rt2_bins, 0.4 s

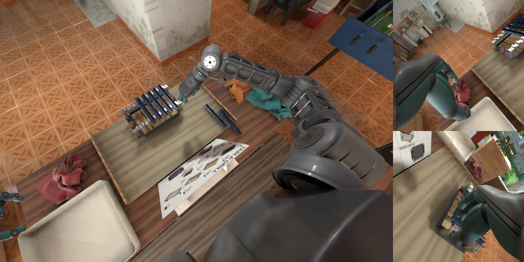R 490 -338 1081, 24 -15 -96, 21 97 -10, 32, tips 15 23 125, 24 70 126, 7 70 125, -10 40 65. L 501 286 1255, 0 0 -100, -93 37 0, 40, tips 15 -9 124, 15 -84 125, 7 -43 74, -10 -40 66. Base. Head -50 68. Camera 196 -44 1659, 24 -29 -93, -77 -64 0

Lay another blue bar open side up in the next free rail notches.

0 80 82 127 127 129 128 171 128 128 128 128 128 128 128 128 128 128 128 128 128 128 128 128 128 128 149 128 128 128 128 128 128 128 128 128 128 128 128 128 128 128 128 128
